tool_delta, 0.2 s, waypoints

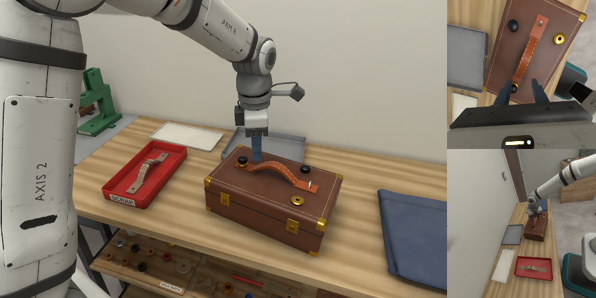R 74 371 552, 8 100 4, -5 5 -100, 42. Camera 1355, -1 56 83, 100 1 0

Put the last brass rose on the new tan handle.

R523522498503506481500
